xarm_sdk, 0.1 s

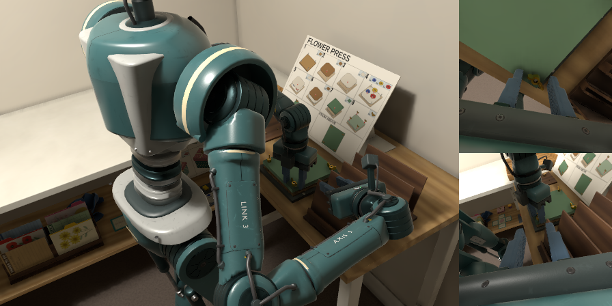R 267 -278 184, 31 87 -38, 94 -33 1, 32. L 325 -103 49, -1 0 -100, 22 -97 0, 38. Base. Camera -291 -699 793, 45 66 -60, 79 -61 -9
right.set_servo_cartesian([267.0, -277.8, 183.7, 178.0, -67.9, 72.6])
right.set_gripper_position(245)
left.set_servo_cartesian([324.9, -102.8, 49.1, 179.9, 0.6, 12.9])
left.set_gripper_position(296)
base.move(0.0, 0.0, 0.0)

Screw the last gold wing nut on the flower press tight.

left.set_servo_cartesian([324.3, -102.8, 49.1, 179.9, 0.6, 28.3])
left.set_gripper_position(2)
base.move(-0.1, 0.1, 0.0)
